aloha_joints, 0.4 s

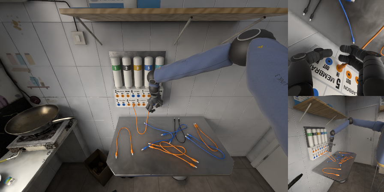R joints 112 11 -125 91 -58 0 40, 901 12 201, 34 -5 -94, -60 76 -25, 17, tips 0 -21 158, 15 19 160, -15 18 159. Torso joints 719. Base. Head 7 31. Camera 147 9 779, 85 11 -52, 13 -99 0
[1.950, 0.186, -2.174, 1.590, -1.020, 0.008, 0.690, 0.11, 0.000, -0.021, 0.158, 0.015, 0.019, 0.160, -0.015, 0.018, 0.159, 0.719, 0.000, 0.000, 0.000, 0.130, 0.537]

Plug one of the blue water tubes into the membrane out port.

[1.954, 0.187, -2.173, 1.600, -1.026, 0.006, 0.694, 0.15, 0.000, -0.022, 0.158, 0.015, 0.021, 0.160, -0.015, 0.026, 0.161, 0.720, 0.000, 0.000, 0.000, 0.129, 0.538]
